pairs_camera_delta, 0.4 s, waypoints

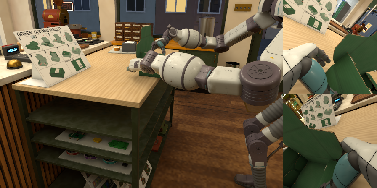R 96 -258 1405, 1 83 -55, -98 11 14, 84, tips 23 6 153, 30 110 154, 5 110 154. L 13 -151 1191, 34 8 94, 94 3 -34, 99, tips 22 2 153, 30 -118 155, 6 -118 155. Base. Camera 1240, 1 -92 -39

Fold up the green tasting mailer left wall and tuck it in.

R: position x=-2 y=+14 z=+3 rotation rx=+0.9 ry=-0.5 rz=+2.2 grip=-15 thumb thumb_x=-20 thumb_y=+14 thumb_z=-3 index index_x=+0 index_y=-1 index_z=+0 middle middle_x=+1 middle_y=+0 middle_z=+1 | L: position x=-1 y=-14 z=+4 rotation rx=-4.6 ry=-1.0 rz=-12.7 grip=+1 thumb thumb_x=+2 thumb_y=+0 thumb_z=+0 index index_x=+0 index_y=+0 index_z=+0 middle middle_x=+0 middle_y=-1 middle_z=+0 | base forward=+0 left=+0 turn_left=+0.0
